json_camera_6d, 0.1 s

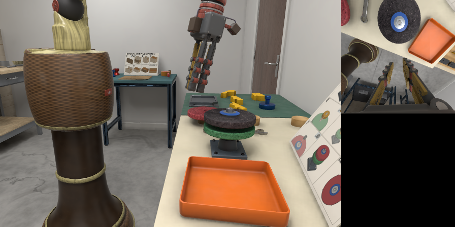R 63 -83 665, -22 96 18, 35 25 -90, 30. Camera 324, 0 -96 -28
{"arm": {"position": [0.063, -0.083, 0.665], "rotation": [0.909, 0.133, 0.394, 0.353, 0.252, -0.901], "gripper": 0.030}}

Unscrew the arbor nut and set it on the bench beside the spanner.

{"arm": {"position": [0.092, -0.078, 0.669], "rotation": [0.964, 0.096, 0.248, 0.218, 0.248, -0.944], "gripper": 0.030}}
